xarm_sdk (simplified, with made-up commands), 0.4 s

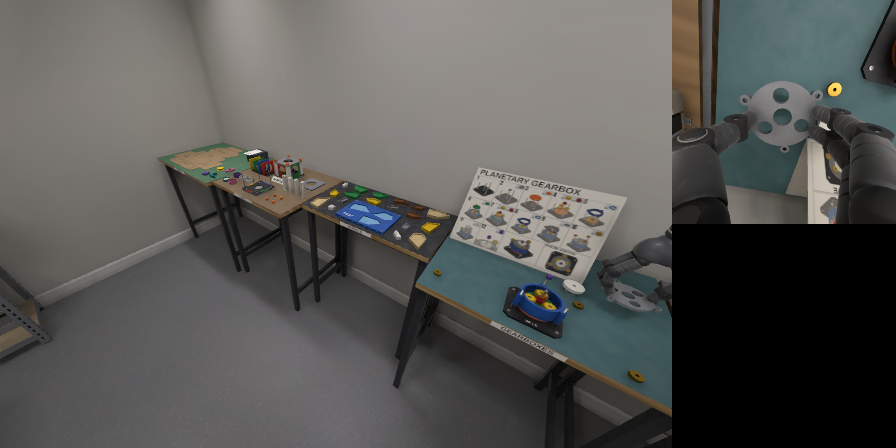R 432 -909 87, 0 0 -100, 62 78 0, 70, tips 0 -47 176, 15 46 178, -15 46 178. Base. Camera 140 -25 614, 82 -15 -56, -18 -98 -1
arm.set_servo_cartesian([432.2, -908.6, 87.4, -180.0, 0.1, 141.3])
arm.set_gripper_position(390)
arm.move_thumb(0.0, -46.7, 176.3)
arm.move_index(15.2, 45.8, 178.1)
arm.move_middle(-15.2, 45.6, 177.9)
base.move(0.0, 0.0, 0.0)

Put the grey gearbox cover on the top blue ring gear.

arm.set_servo_cartesian([426.8, -815.7, 112.4, -180.1, -0.7, 134.1])
arm.set_gripper_position(307)
arm.move_thumb(0.0, -19.7, 170.3)
arm.move_index(15.2, 23.8, 174.1)
arm.move_middle(-15.2, 23.6, 173.9)
base.move(-0.1, 0.0, 0.0)
